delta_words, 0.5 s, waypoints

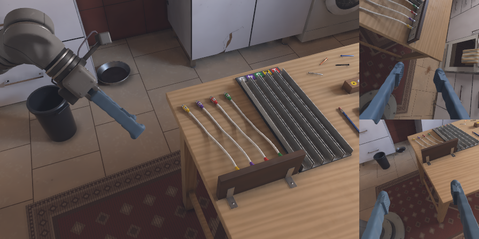R 92 557 39, -9 54 83, 99 1 10, 124. L -118 518 436, 63 75 -20, 36 -51 -78, 62. Camera 813, -2 76 65, 100 3 0

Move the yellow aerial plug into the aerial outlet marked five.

L right 85 down 88 away 48 tipnear 27 ccw 26 tipleft 7
